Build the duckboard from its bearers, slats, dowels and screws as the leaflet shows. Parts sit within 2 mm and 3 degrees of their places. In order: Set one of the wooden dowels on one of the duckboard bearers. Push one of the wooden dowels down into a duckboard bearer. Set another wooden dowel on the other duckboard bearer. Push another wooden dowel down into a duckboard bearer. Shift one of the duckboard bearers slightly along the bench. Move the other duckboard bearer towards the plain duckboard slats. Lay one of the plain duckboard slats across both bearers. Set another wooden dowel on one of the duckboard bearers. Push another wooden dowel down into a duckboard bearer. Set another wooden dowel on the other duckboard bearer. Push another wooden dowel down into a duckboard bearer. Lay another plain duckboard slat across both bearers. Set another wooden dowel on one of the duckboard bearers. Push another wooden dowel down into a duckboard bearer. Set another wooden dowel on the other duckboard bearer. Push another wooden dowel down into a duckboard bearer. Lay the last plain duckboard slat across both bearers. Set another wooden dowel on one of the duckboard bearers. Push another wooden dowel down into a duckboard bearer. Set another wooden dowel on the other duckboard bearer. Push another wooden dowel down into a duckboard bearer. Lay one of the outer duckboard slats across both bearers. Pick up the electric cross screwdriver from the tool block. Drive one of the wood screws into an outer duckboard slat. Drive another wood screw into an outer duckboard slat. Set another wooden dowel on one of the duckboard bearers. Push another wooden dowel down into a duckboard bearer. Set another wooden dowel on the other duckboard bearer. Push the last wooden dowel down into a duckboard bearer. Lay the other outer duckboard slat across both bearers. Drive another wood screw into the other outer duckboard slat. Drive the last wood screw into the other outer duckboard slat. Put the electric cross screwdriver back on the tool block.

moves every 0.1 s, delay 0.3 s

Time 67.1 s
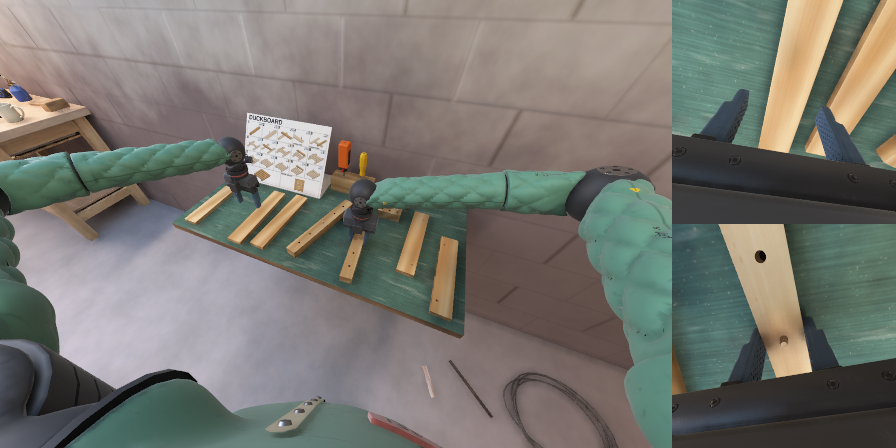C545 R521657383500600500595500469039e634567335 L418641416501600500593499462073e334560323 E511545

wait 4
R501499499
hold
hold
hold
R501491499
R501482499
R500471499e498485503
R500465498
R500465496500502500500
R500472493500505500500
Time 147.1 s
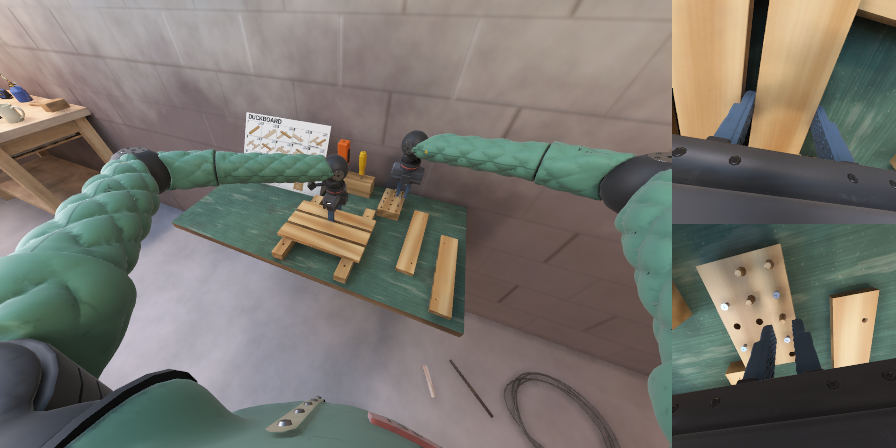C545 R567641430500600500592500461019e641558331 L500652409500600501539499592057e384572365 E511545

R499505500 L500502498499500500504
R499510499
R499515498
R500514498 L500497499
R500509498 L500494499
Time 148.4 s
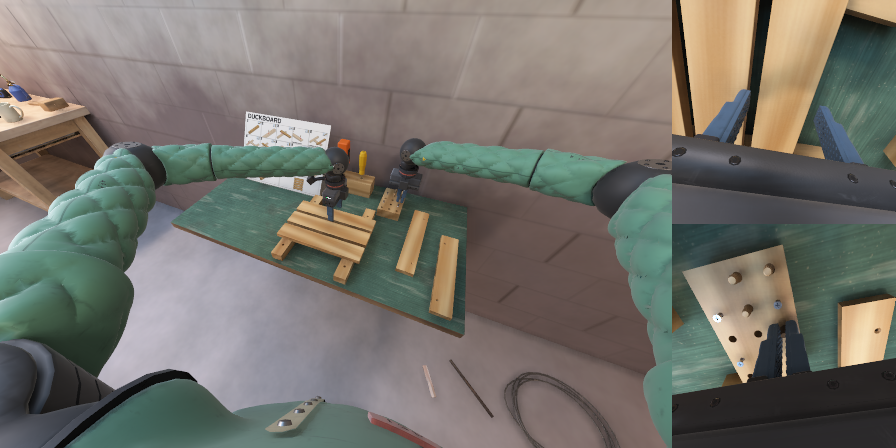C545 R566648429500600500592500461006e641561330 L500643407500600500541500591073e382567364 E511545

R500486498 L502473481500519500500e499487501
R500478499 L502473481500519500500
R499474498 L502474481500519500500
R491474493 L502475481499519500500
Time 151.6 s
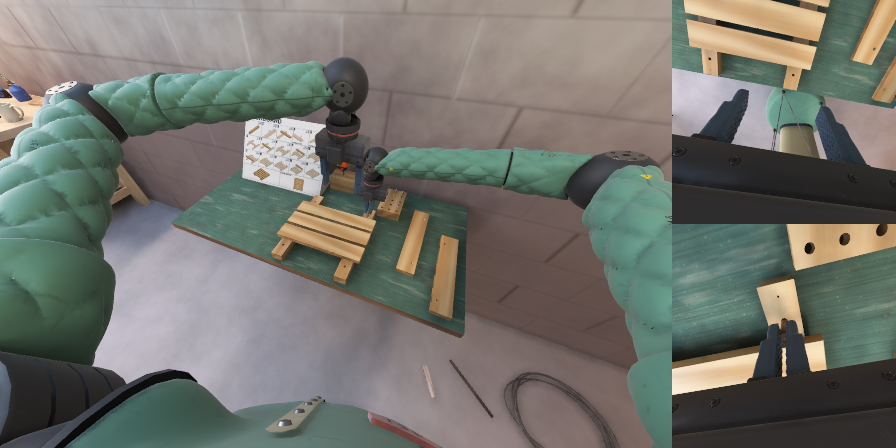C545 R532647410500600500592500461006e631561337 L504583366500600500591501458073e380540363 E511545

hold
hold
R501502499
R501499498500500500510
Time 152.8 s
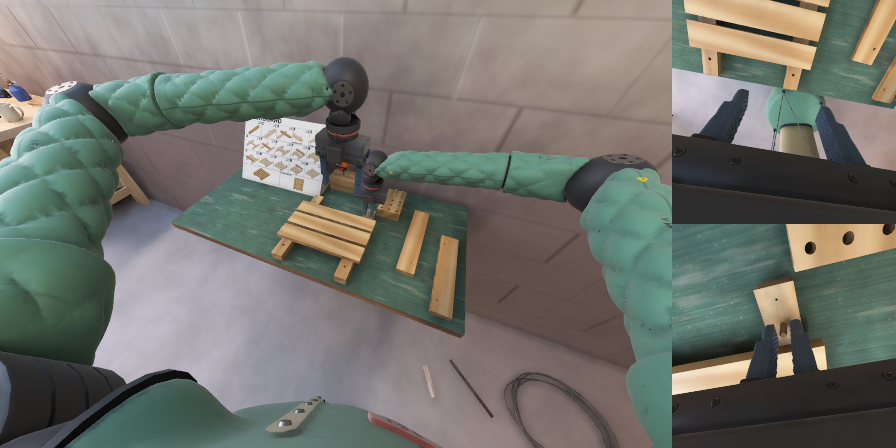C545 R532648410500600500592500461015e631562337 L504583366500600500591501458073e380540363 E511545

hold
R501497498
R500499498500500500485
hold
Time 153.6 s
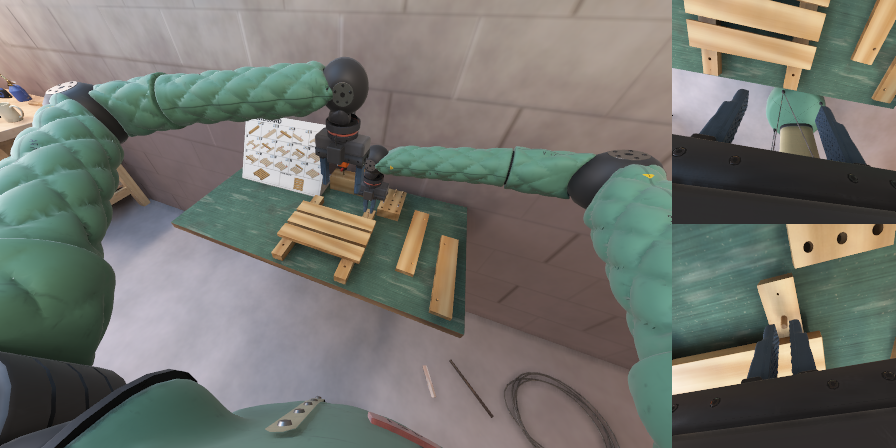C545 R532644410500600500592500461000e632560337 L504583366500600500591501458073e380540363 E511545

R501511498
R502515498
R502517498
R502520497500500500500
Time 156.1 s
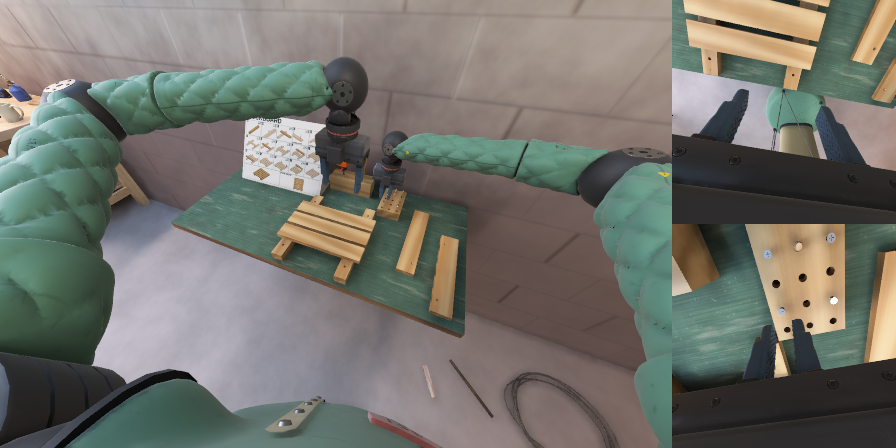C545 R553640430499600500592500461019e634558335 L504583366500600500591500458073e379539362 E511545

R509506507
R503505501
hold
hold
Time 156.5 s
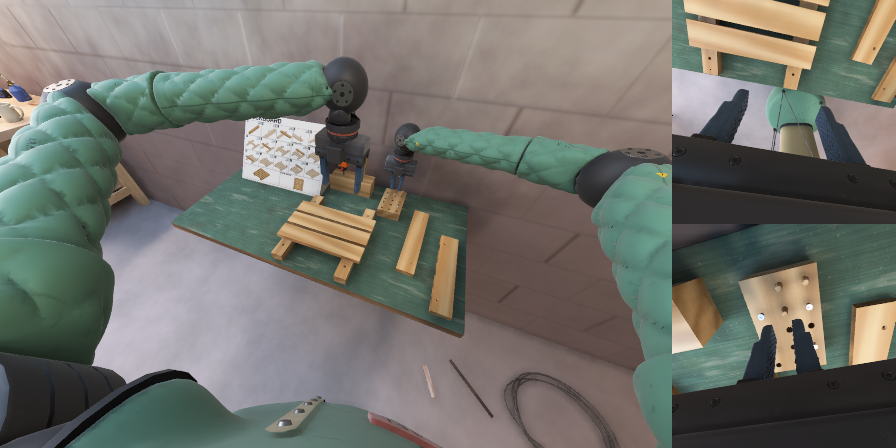C545 R563641439499600500592500461019e633559336 L504583366500600500591500458073e379539363 E511545

R499506498
R499514499
R499519499
R500517499500500499500
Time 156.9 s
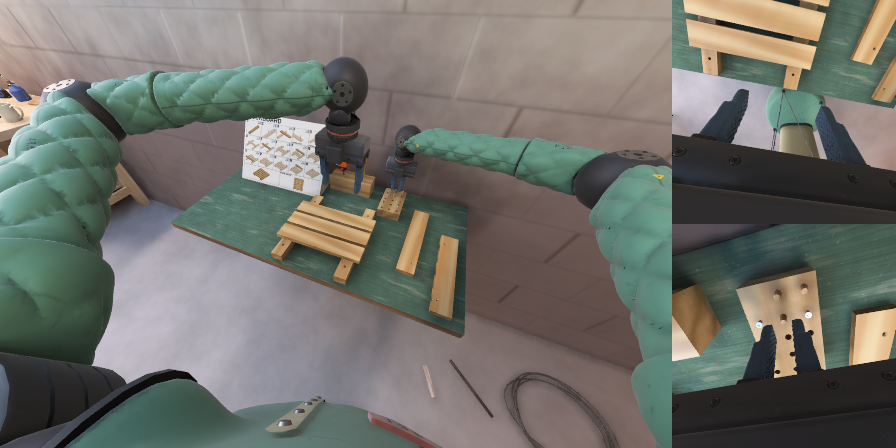C545 R563642439500600500592500461019e633560336 L504583365500600500591500458073e379539363 E511545

R500509499
hold
hold
R501498498500500500481
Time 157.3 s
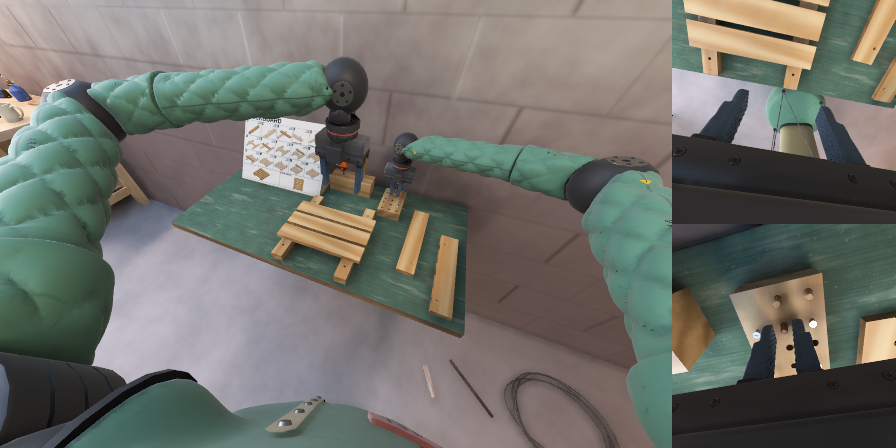C545 R562649439501600500592499461019e632563336 L504583366500600500591500458073e379539362 E511545

hold
hold
R500499499
R500498499
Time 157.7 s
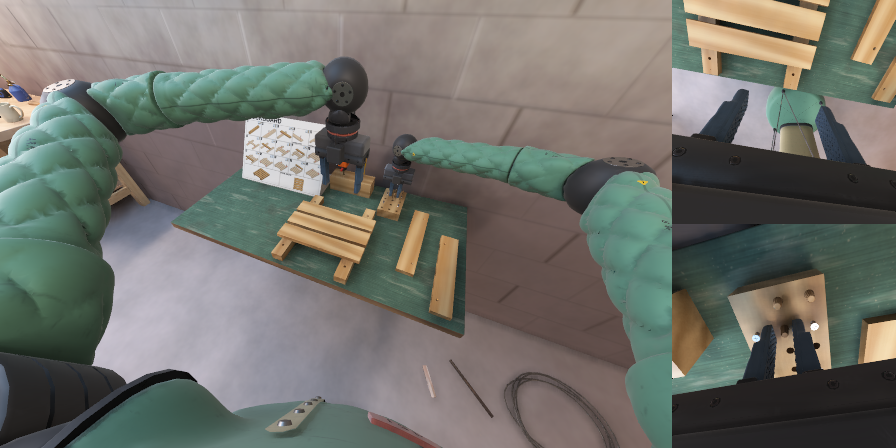C545 R563649439501600500592499461017e632563336 L504583365500600500591500458073e379539363 E511545

R500493499
R500486499
R501478499
R499472498
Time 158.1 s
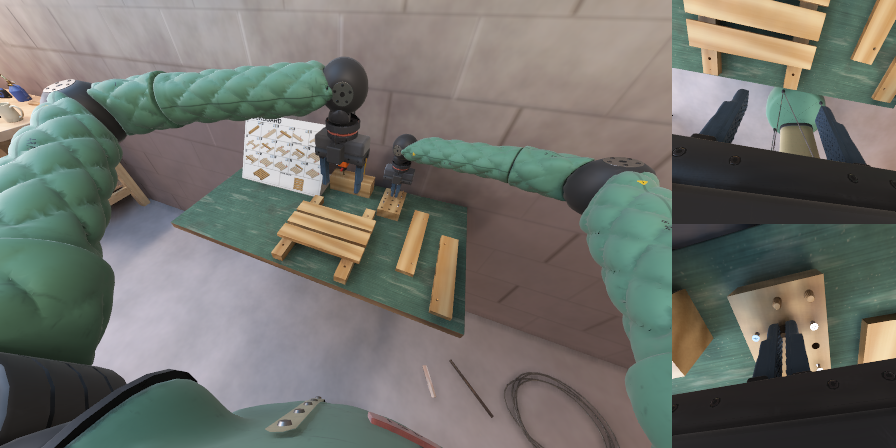C545 R562648439501600500592499461006e632563336 L504583366500600500591500458073e379539362 E511545

R492467498
R481466497e487488508
R466467496e479486512
R455471495
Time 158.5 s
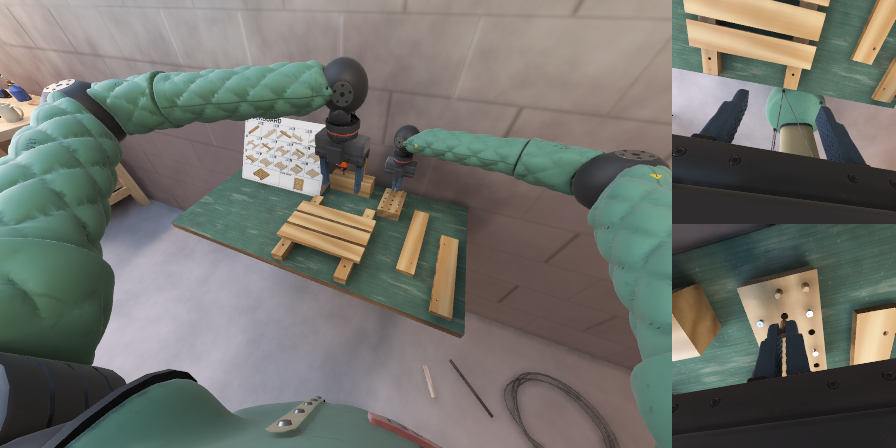C545 R560636439501600500592500461006e633558336 L504583365500600500591500458073e379539363 E511545

R447480495
R446492494
R444501495
R445507495
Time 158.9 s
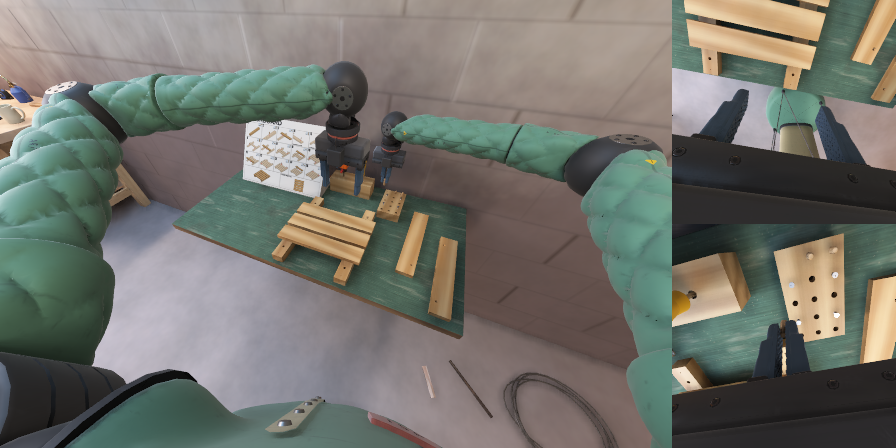C545 R544629437501600500592499461006e625553341 L504585366500600500591500458073e379540363 E511545

R444511493
R444511493
R445511494
R444511494
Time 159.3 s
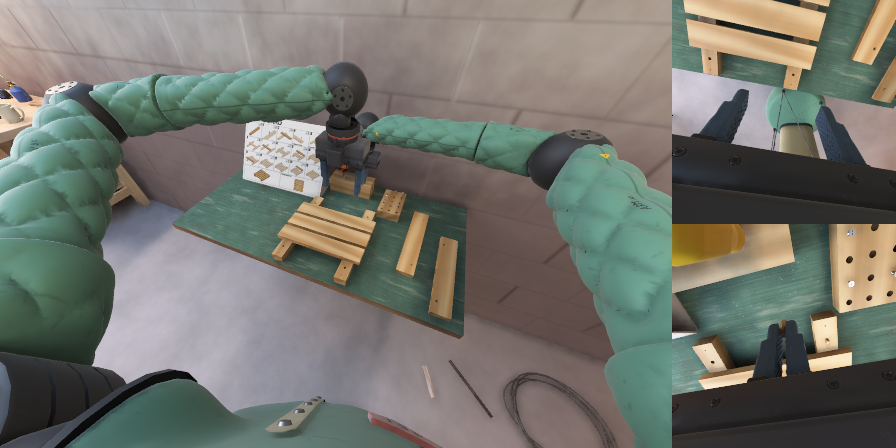C545 R520631435501600500592499461006e610556348 L504585365500600500591500458073e380540362 E511545

R443511494
R445511494501500501500
R450513494
R461514495
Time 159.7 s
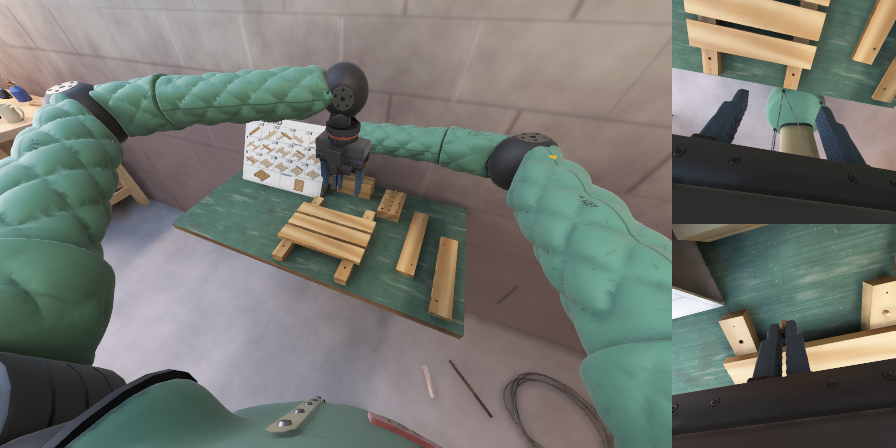C545 R497636433501600500592499461006e593559353 L505585365500600500591500458073e380540363 E511545

R475514496
R490512498
R499507499
hold
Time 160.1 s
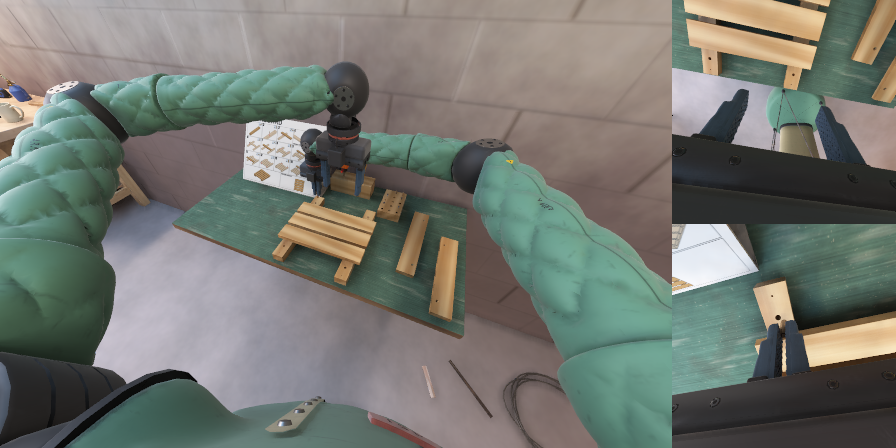C545 R479644432500600500592500461006e579564355 L505585365500600500591500458073e381539363 E511545

hold
hold
R501503498
R502507498
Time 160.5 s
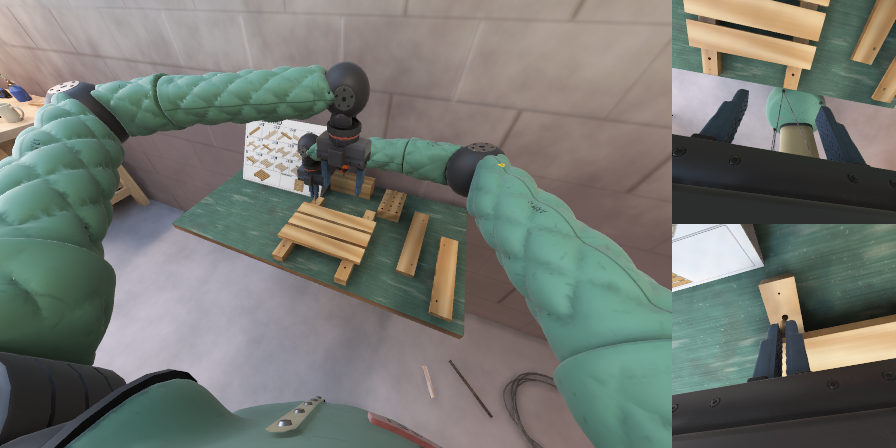C545 R479645432500600500592500461006e578565355 L505585365500600500591500458073e381539363 E511545

R502510498
R502509498
R501509498
R501507498
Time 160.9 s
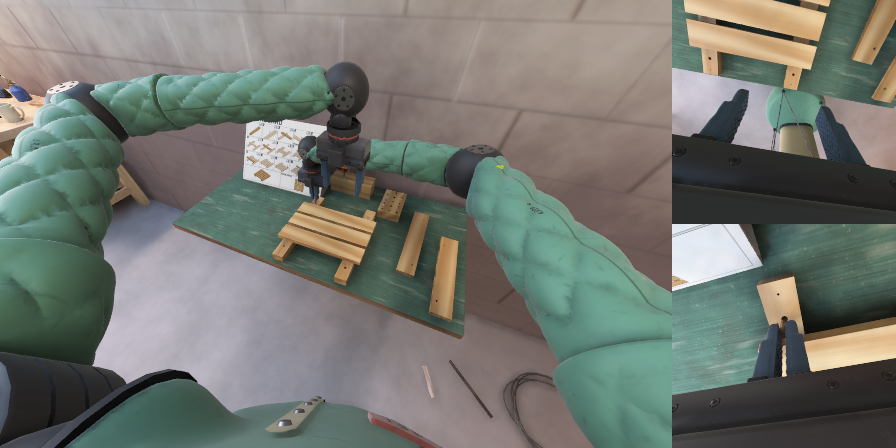C545 R479648432500600500592500461006e578567355 L505585365500600500591500458073e381539363 E511545

R501506499
R501505499
hold
hold
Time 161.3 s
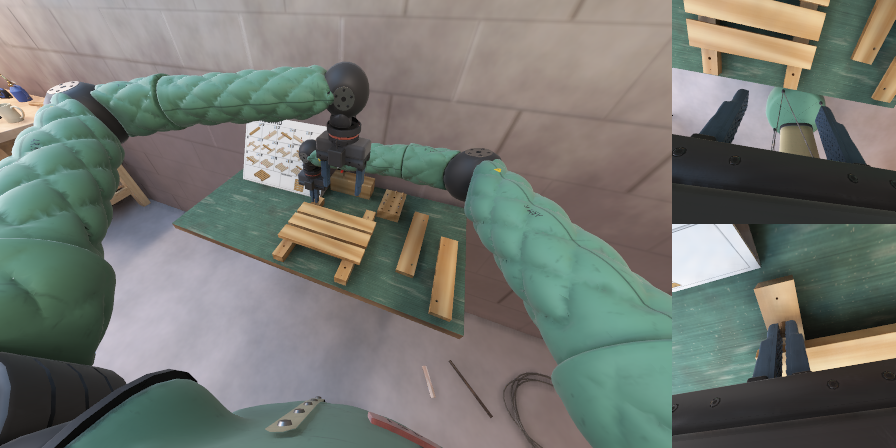C545 R479650432500600500592500461006e577568355 L505585366500600500591500458073e381540363 E511545

R501501498
R501499498500500500510
R501498498500500500509
hold
hold
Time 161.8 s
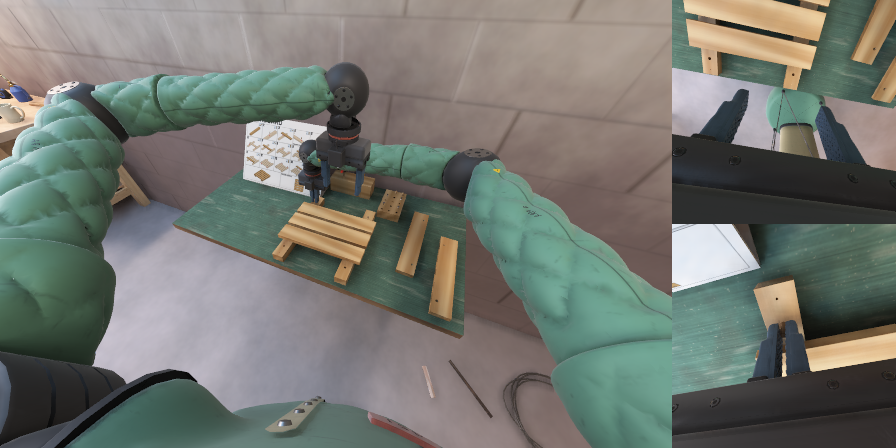C545 R479650432500600500592500461006e578568355 L505585366500600500591500458073e381540363 E511545

hold
R501494499
R501490500
R500488500
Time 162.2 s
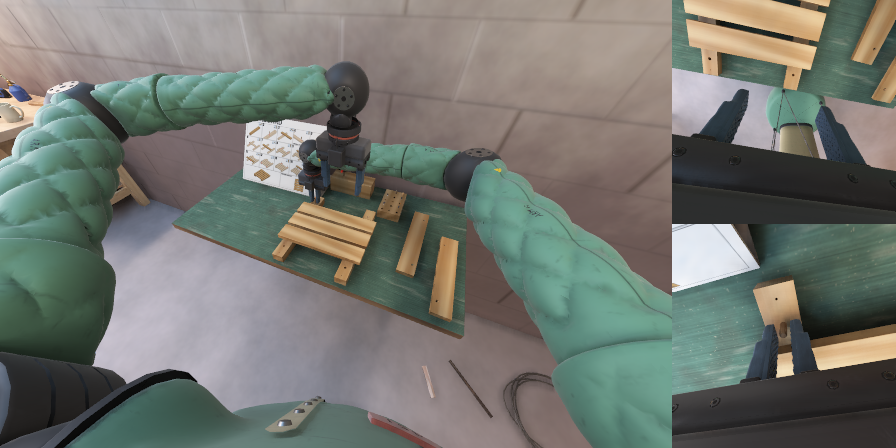C545 R479650431500600500592500461015e578568354 L505585365500600500591500458073e381539363 E511545

R500488499
hold
hold
hold
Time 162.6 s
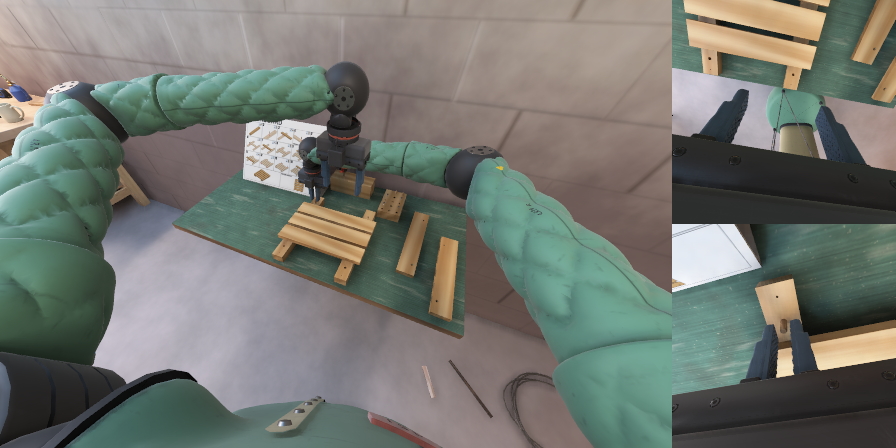C545 R479647432500600500592500461015e578566355 L505585365500600500591500458073e381539363 E511545

R501498499500500500485
hold
hold
hold
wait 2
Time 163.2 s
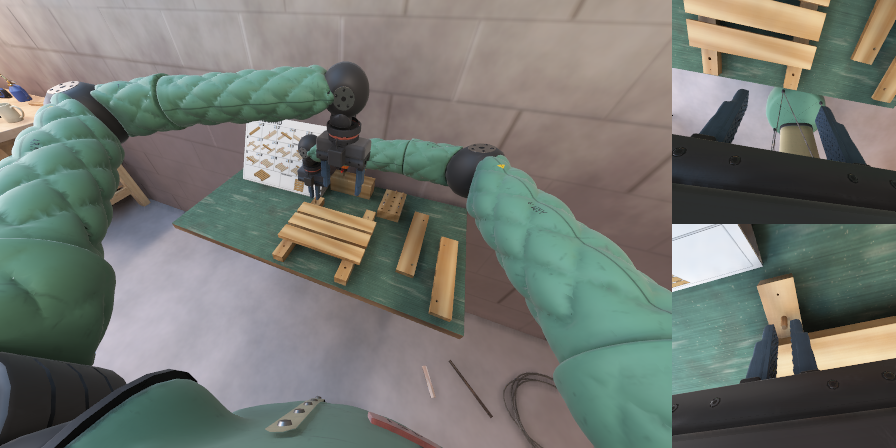C545 R479646432500600500592500461015e578566355 L505585365500600500591500458073e381539363 E511545

R501502498
R501508498
R502513498
R502515498
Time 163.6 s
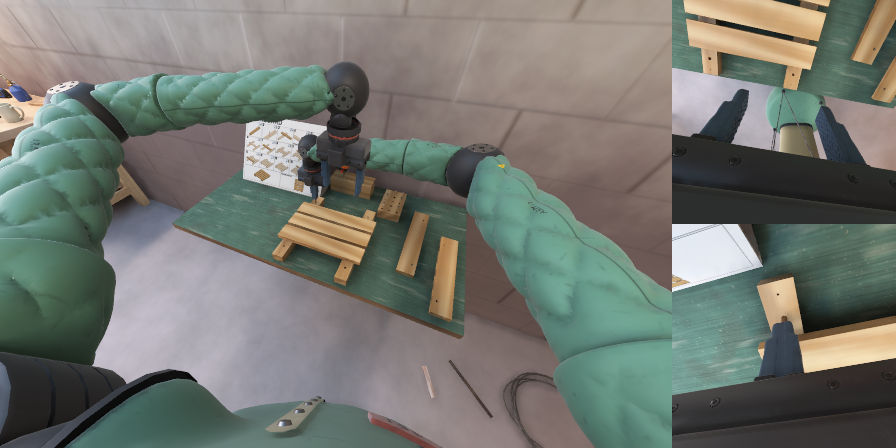C545 R479647432500600500592500461000e578566355 L505585365500600500591500458073e381539363 E511545

R503520498
R503521498
R503523497
R504524497
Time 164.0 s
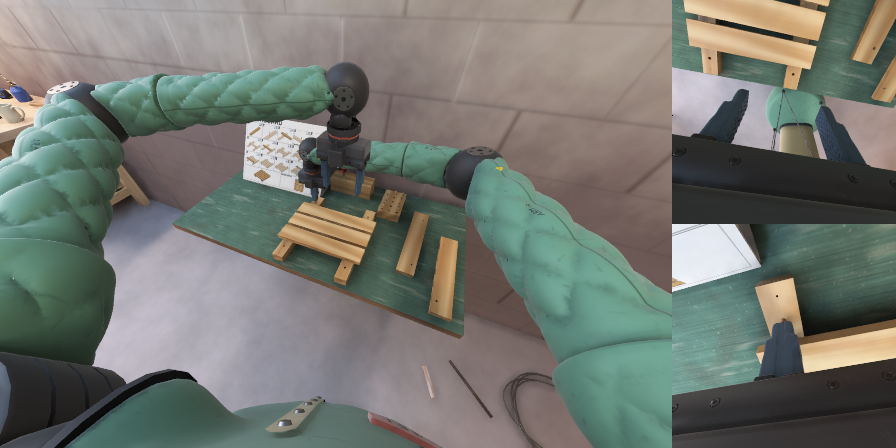C545 R479649432500600501592501461000e578568355 L505585366500600500591500458073e381540364 E511545

R504524497
hold
hold
R502509498
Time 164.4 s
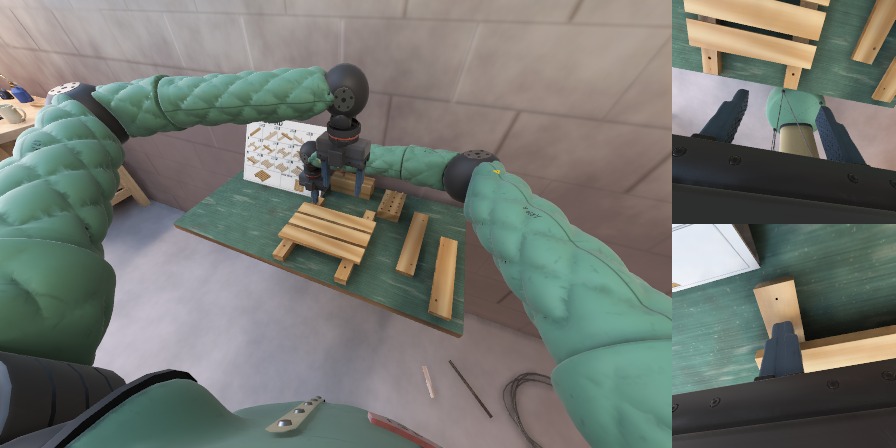C545 R479651433499600501592501461000e577569356 L505585367500600500591500458073e381540364 E511545

R501498499
R501494499
R502491499500500499519
R507482494
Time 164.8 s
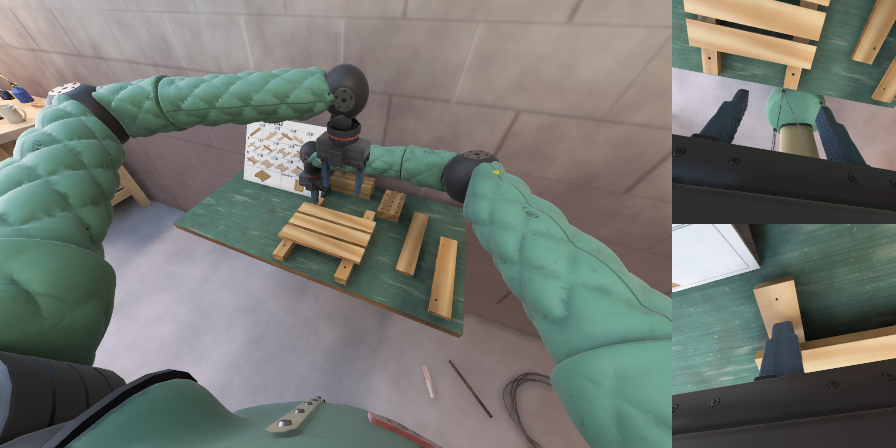C545 R479651432500600500592500461000e577569355 L505585367500600500591500458073e381540364 E511545

R515474491
R532476488
R546483484
R554488482
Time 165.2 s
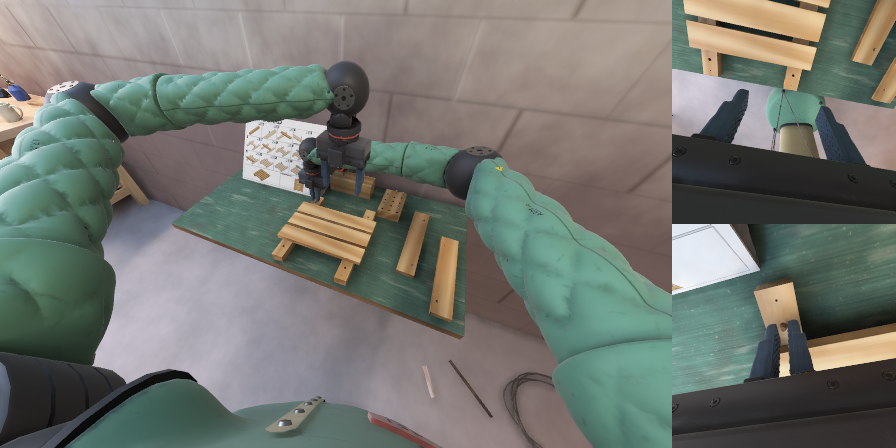C545 R481646430501600500592499461019e582565354 L505585365500600500591500458073e381539362 E511545

R555488481
R555487481
R554487481
R555487481
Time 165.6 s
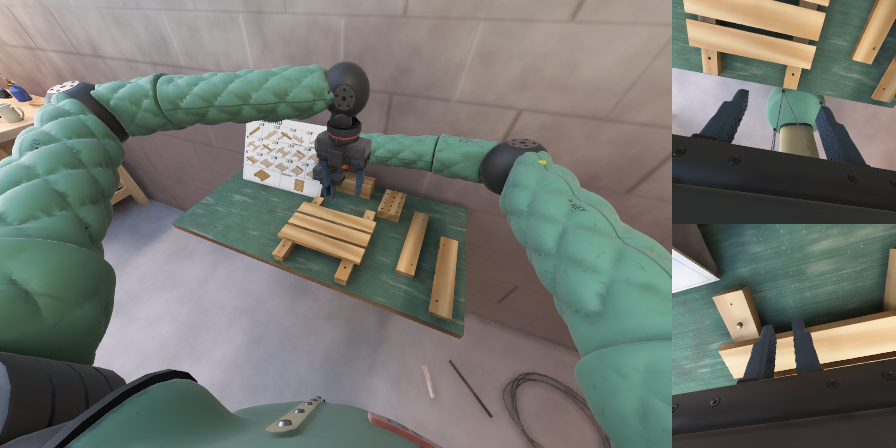C545 R500640425500600500592500461019e604560350 L505585365500600500591500458073e381539363 E511545

R556487480 L501499499
R557487480 L505502500
R556487481e542494475 L511507501
R557487481e540493474 L520514504
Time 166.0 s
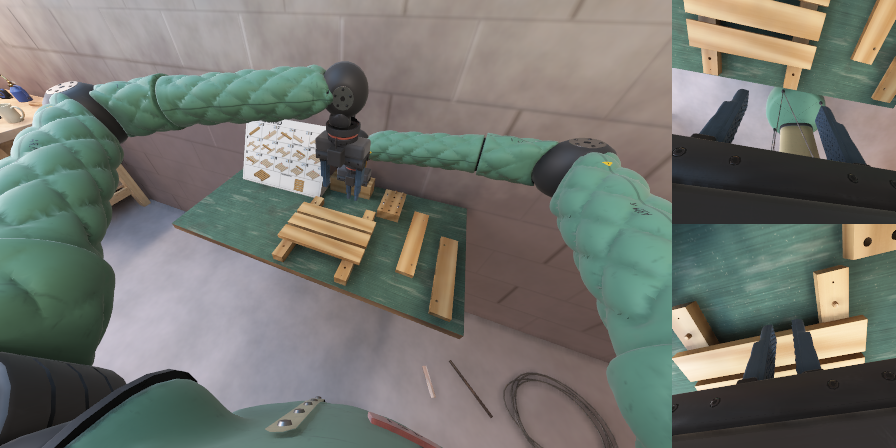C545 R523635417500600501592500461019e626557340 L504585365500600500591500458073e380540363 E511545

R556487480e540494472 L529520507
R556488480e539496470 L536526509
R555488480e537498469 L540531509
R555485482e535496468 L541529511
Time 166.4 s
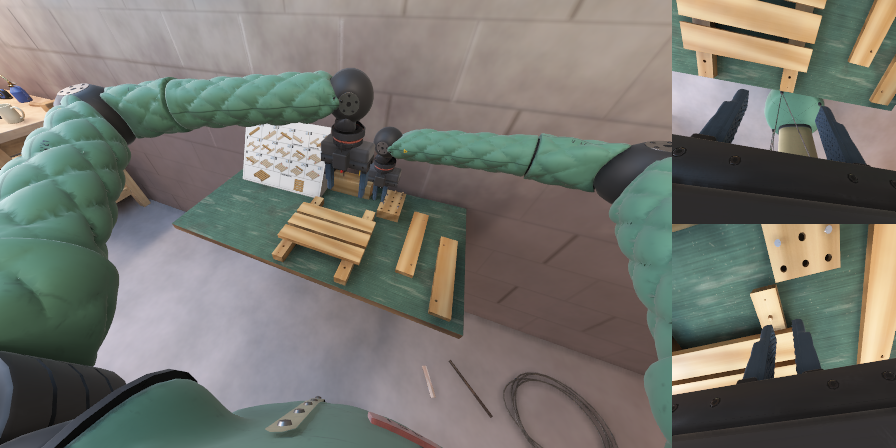C545 R546630409500600500592500461019e645553328 L510590367499600500591500458073e387543367 E511545

R554487481e533498467 L541531510
R553488480e530499467 L540531510
R555486480e530497464 L541531510
R554487481e527498465 L540532511
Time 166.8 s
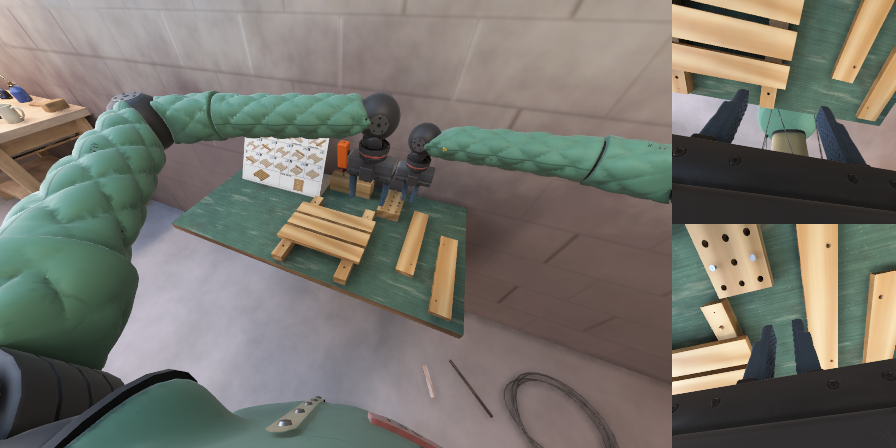C545 R569625402500600500592500461019e661550313 L526602372499600500591501458073e403549373 E511545

R554486481e524498466 L540531511
R553486481e522497466 L540530511
R552487481e521500465 L539531511
R550487482e518501467 L540532511
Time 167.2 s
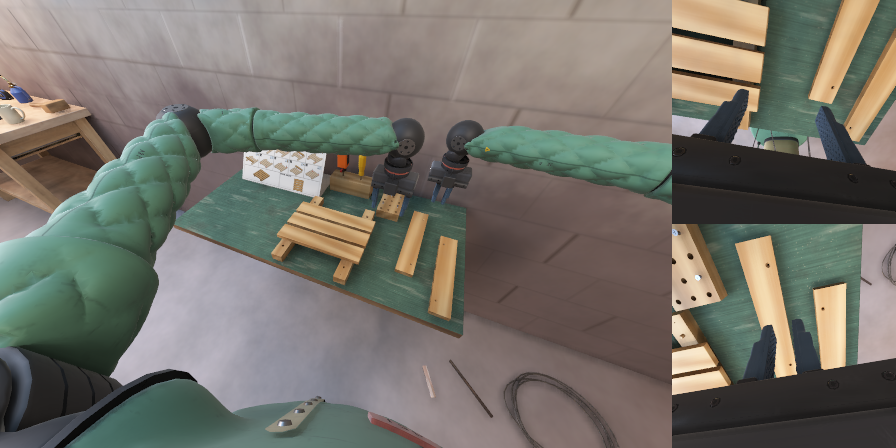C545 R594620393500600500592500461019e674548295 L546618378499600500591501458073e420556377 E511545

R543490484e514501473 L539530511
R528497489e508503484 L535528510
R514502494e502503496 L529523509
R504505497e498505504 L517520505
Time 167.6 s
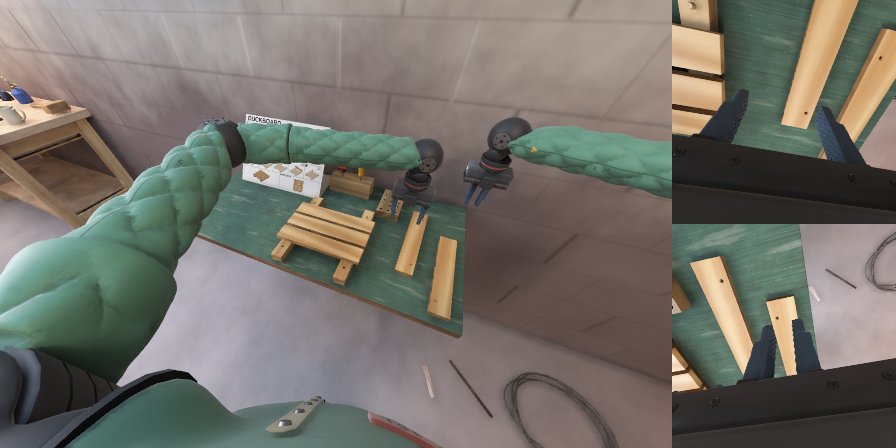C545 R615615386500600500592500461019e682547279 L562631383499600499591501458073e437564378 E511545

L507512502
L501506500
hold
hold
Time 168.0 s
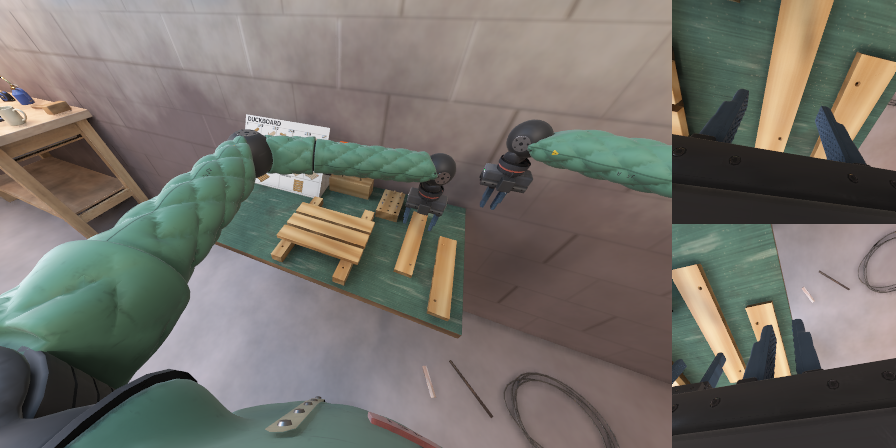C545 R619616385500600500592500461019e683546276 L571639385499600500591501458073e445568378 E511545

hold
hold
hold
R497499500 L498499500
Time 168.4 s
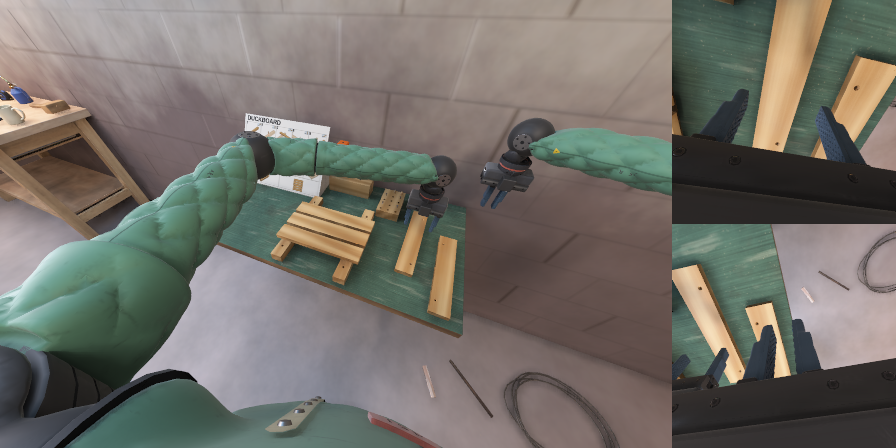C545 R619616385500600500592500461019e684546276 L571640385499600500591501458073e446569378 E511545

R496498500 L497499500
hold
L498498499
hold
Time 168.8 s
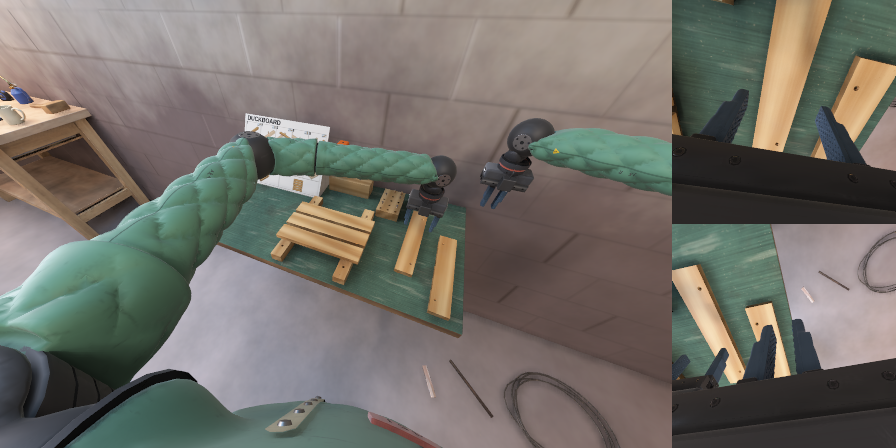C545 R619616385500600500592500461019e683546277 L571640386499600500591501458073e445569378 E511545

hold
L499506499
L499515499
L499527499e507519496
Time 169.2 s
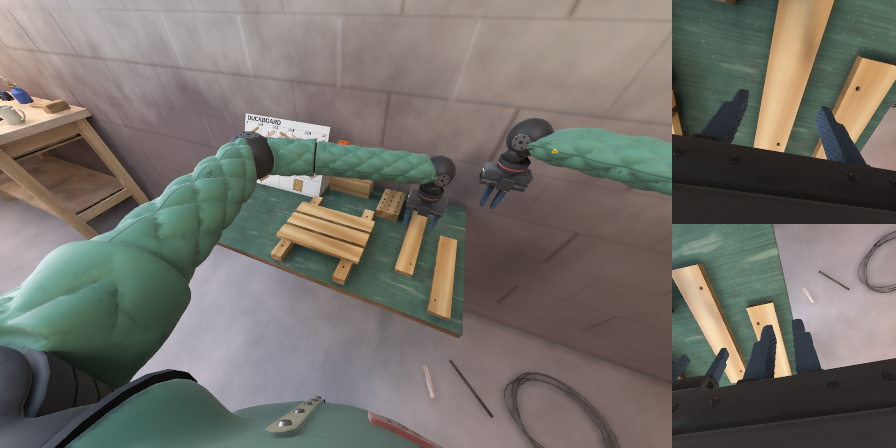C545 R619616385500600500592500461019e683546277 L571640386499600500591501458073e445569378 E511545

L499534499500500499500e508520496
L499531499
L499523499
L500513499
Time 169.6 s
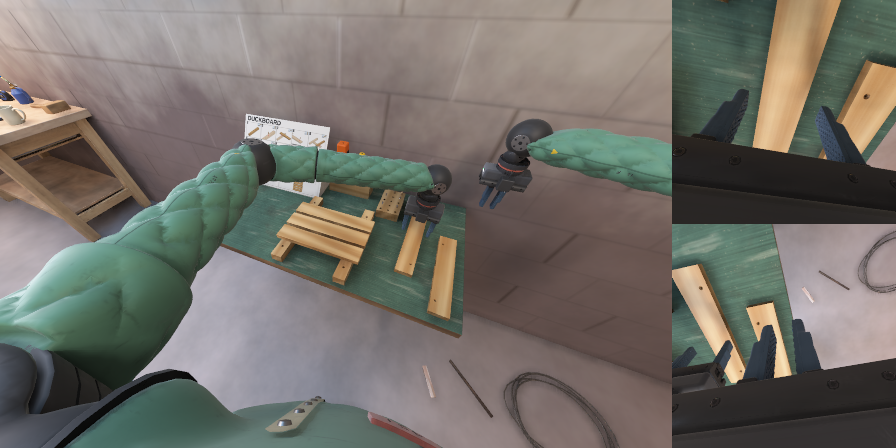C545 R619617385500600500592500461019e683546277 L571654386500600500591500458073e446575377 E511545

L499508499
L499503499
hold
hold
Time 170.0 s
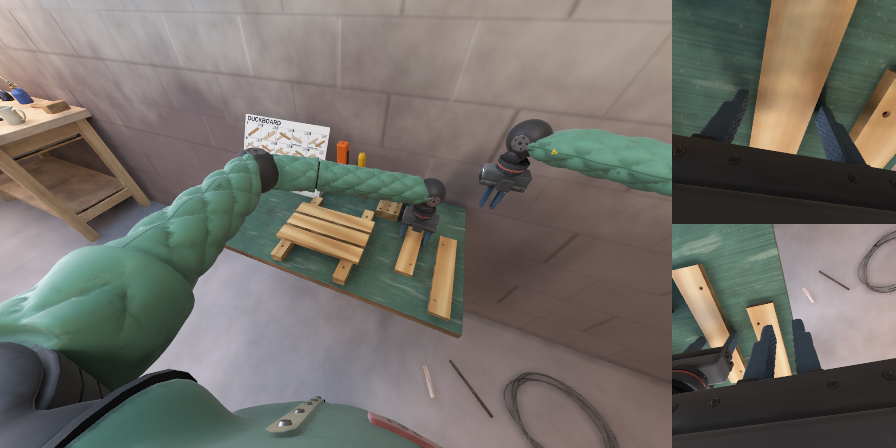C545 R619616385500600500592500461019e683546277 L571659386500600500591500458073e447579376 E511545

L499498499500500500460
L499498499500500500460
L499498499500500500460
L499498499500500500460
L499499499500500500490
L499499499500500500490
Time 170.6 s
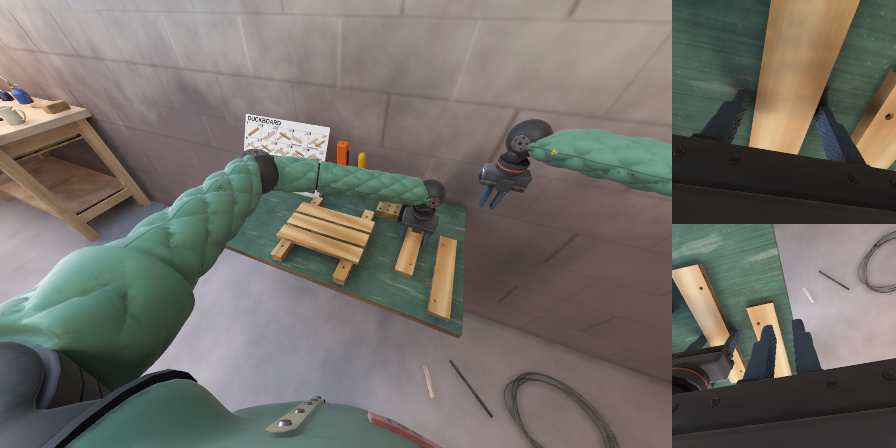C545 R619616385500600500592500461019e683546277 L571660385500600500591500458058e447579376 E511545

L499498499500500500490
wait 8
L499494499
L499489500
L497476501500499499500
L493465503500496499500e496485503
L486461507500492500500
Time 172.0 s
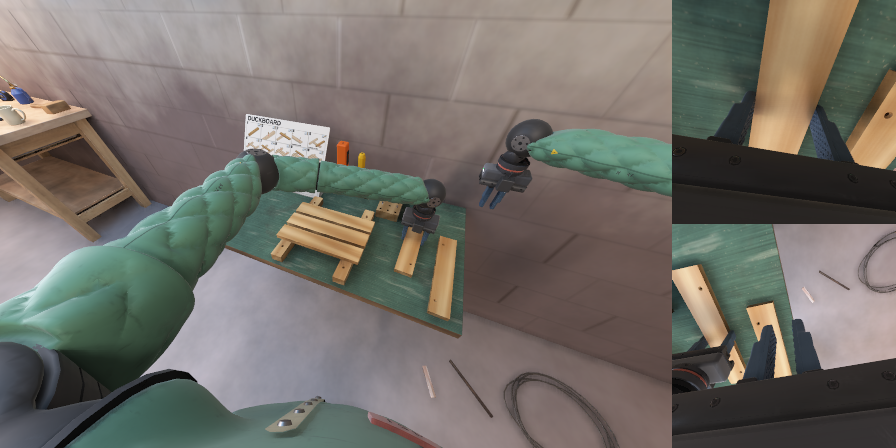C545 R619616385500600500592500461019e683546277 L571657385500600500591500458057e447578376 E511545

L481465510500488500500
L477477512500485500500
L474486514500482500500
L472490515499481500500e482498500
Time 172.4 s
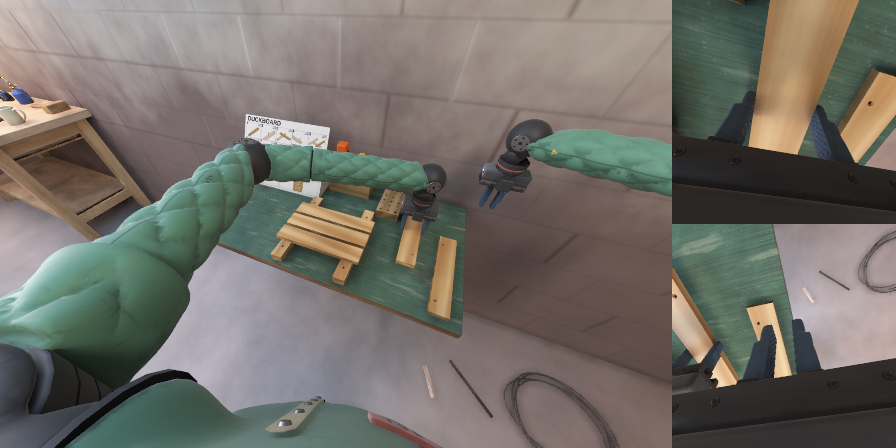C545 R619616385500600500592500461019e683546277 L566644388501600500595500468057e440571378 E511545

L471492516499480500500
L471492517500480500500
R499498499 L471493516500481500500
L471494516500481500500
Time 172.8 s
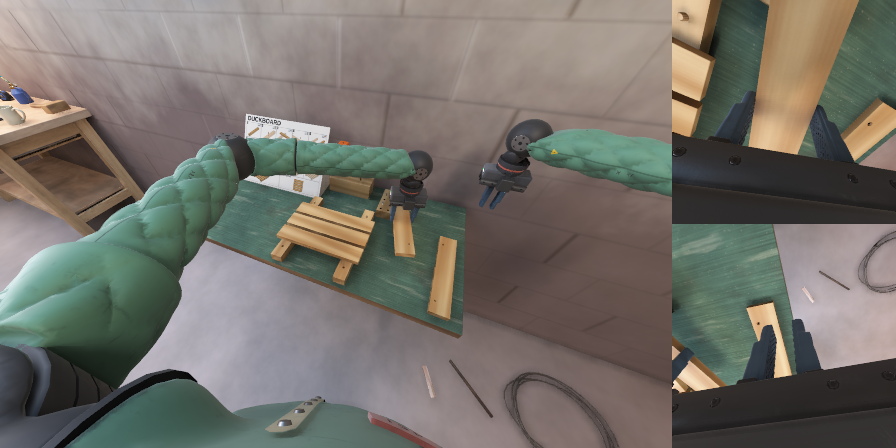C545 R619616385500600500592500461019e684546277 L554639396501600499600499499057e430569377 E511545

L471495516500480500500
L471495516500480500500e482500497
L471496516500480501500e484500497
L471496516500480501500e485500497
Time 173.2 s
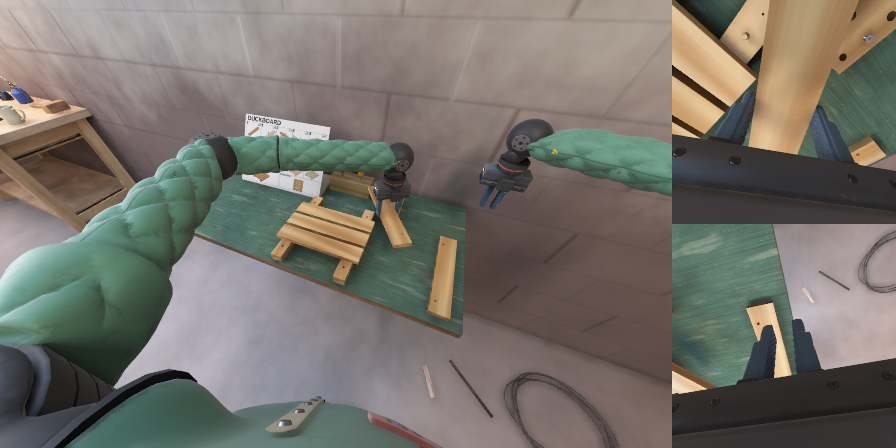C545 R619616385500600500592500461019e684546277 L544638402501600500597499524057e420569376 E511545

L471497516500481500500e483503496
L470497517501481500500e483501496
L471497516500481500500
L471497516500480500500
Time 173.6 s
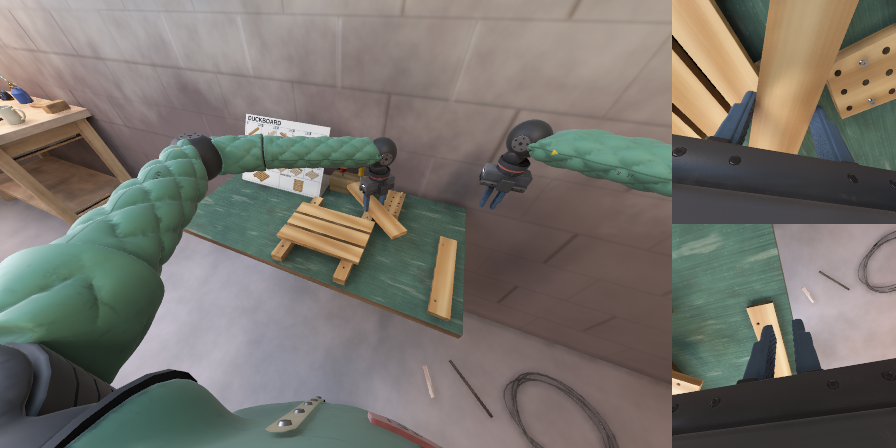C545 R619616385500600500592500461019e684546277 L530637410500600500584500554057e410568374 E511545

L472497515500480500500
L471497516500481500500
L471497516500481500500
L471498516500481500500e489502496
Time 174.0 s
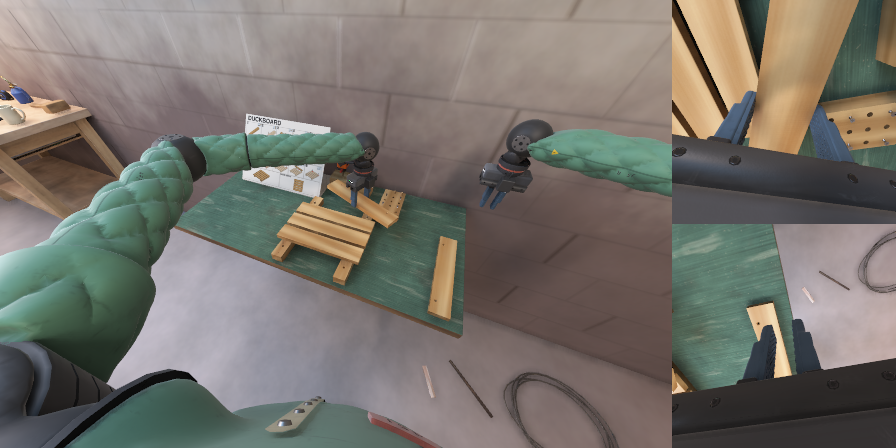C545 R619616385500600500592500461019e684546277 L519636417500600500565500576057e402568372 E511545

L473499514501481500500e491500497
L480502510501487500500
L489506505500493500500
L496504502
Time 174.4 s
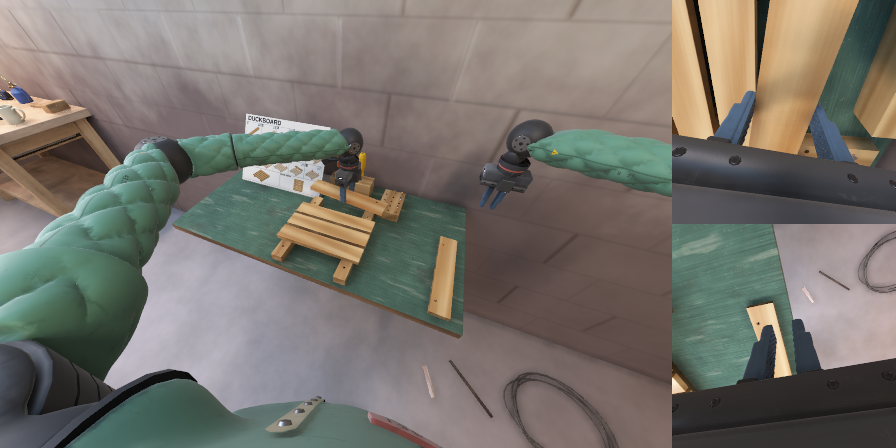C545 R619616385500600500592500461019e684546276 L507637424500600500542500591057e394568369 E511545

L498501500
hold
hold
L499503499
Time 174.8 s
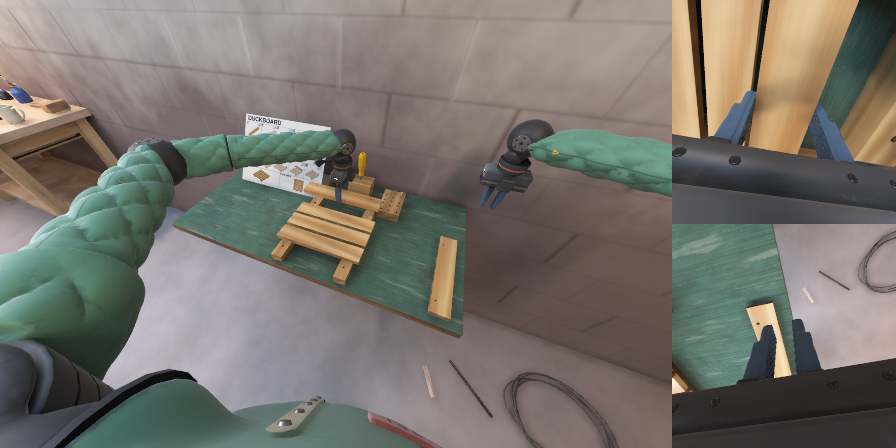C545 R619616385500600500592500461019e684546276 L506639425500600500539500592057e392569368 E511545

L499510499
L499517499500499500500
L499519499
L499518499
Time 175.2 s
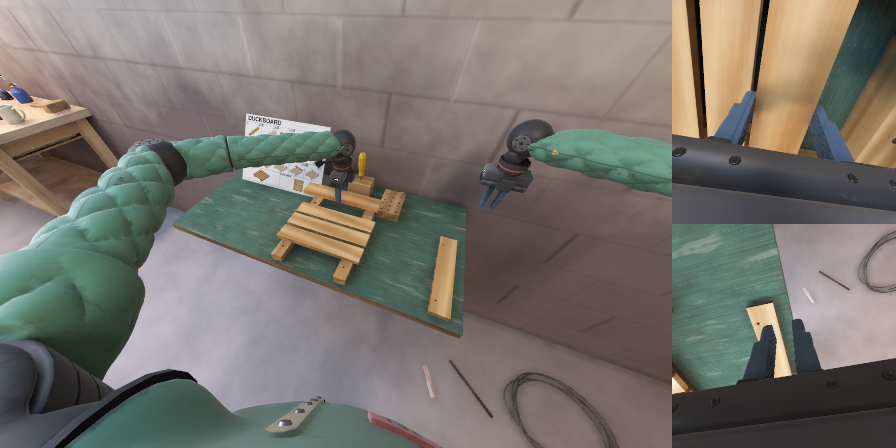C545 R619616385500600500592500461019e684546277 L506641425500600500539500592057e393570368 E511545

L499515499
L499510499
L499506499e508504502
L499503499
